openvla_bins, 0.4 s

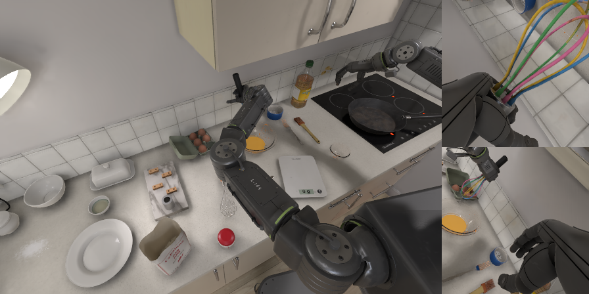R 482 -242 838, -11 58 81, -83 -50 25, 34, tips 13 16 104, 17 62 105, 4 62 105, -11 63 102, -23 64 92. L 55 -209 933, -79 0 61, -54 48 -70, 10, tips 13 -2 105, 17 -26 71, 5 -23 64, -7 -20 60, -14 -26 81. Base. Camera 836, -4 -66 -75

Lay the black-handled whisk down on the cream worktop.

128 128 128 128 128 128 108 128 128 128 128 128 128 128 128 128 128 128 128 128 128 128 128 128 128 128 128 128 28 128 128 128 128 128 128 128 128 128 128 128 128 128 128 128 128 128 128
